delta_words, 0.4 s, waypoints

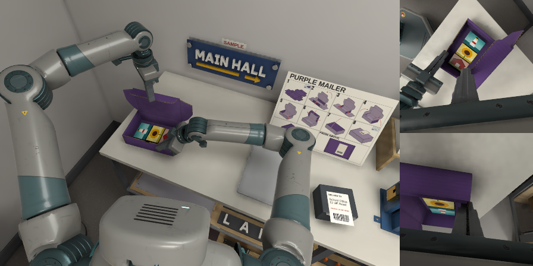R -166 875 595, -64 74 20, -30 0 -95, 3. L -185 677 691, 0 100 0, -47 0 88, 0. Base. Camera 924, 1 79 61, 100 -1 0

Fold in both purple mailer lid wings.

R right 1 tipaway 0 close 3 L left 7 up 44 away 16 tipaway 0 B500500500
